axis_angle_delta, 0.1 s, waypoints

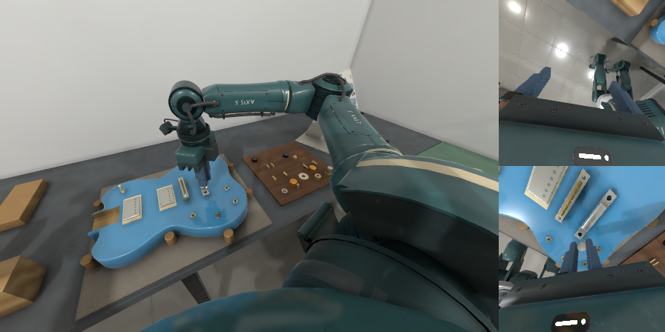R 417 -200 101, 0 0 -100, 57 -82 0, 16. L 280 369 339, 0 0 -100, 0 -100 0, 110. Base. Head -43 39. Camera 92 -59 418, 56 -53 -63, -69 -73 0

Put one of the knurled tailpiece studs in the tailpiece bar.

right position: 0.3 0.4 -0.7; rotation: 0.01 0.01 1.00 1.9; gripper: 0.0
left position: 0.0 0.0 -0.1
base: 0.0 0.0 0.0
head: 0.8 -0.1
